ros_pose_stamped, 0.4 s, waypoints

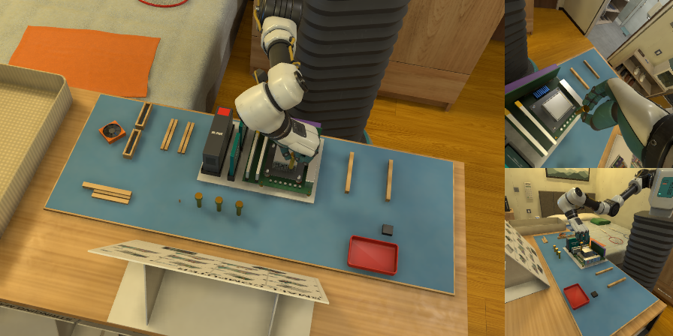R 557 -267 148, -3 -4 -100, 4 100 -4, 11, tips 15 33 124, 23 61 125, 7 58 125, -10 42 59, -22 40 53. Base. Camera 1211 -505 1113, -54 12 -83, 15 99 5
pose: {position: {x: 0.5572, y: -0.2671, z: 0.1476}, orientation: {x: -0.020, y: -0.999, z: 0.021, w: 0.016}}
gripper: {position: 0.0108}
thumb: {thumb_x: 0.0152, thumb_y: 0.0334, thumb_z: 0.1240}
index: {index_x: 0.0235, index_y: 0.0607, index_z: 0.1251}
middle: {middle_x: 0.0068, middle_y: 0.0577, middle_z: 0.1254}
ring: {ring_x: -0.0104, ring_y: 0.0420, ring_z: 0.0589}
little: {little_x: -0.0215, little_y: 0.0404, little_z: 0.0534}
base: {forward: 0.0000, left: 0.0000, turn_left: 0.000}

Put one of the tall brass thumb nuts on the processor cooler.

pose: {position: {x: 0.5566, y: -0.2425, z: 0.1141}, orientation: {x: 0.068, y: -0.997, z: 0.025, w: 0.017}}
gripper: {position: 0.0000}
thumb: {thumb_x: 0.0152, thumb_y: 0.0388, thumb_z: 0.1225}
index: {index_x: 0.0229, index_y: 0.0577, index_z: 0.1242}
middle: {middle_x: 0.0067, middle_y: 0.0556, middle_z: 0.1245}
ring: {ring_x: -0.0105, ring_y: 0.0420, ring_z: 0.0589}
little: {little_x: -0.0211, little_y: 0.0404, little_z: 0.0534}
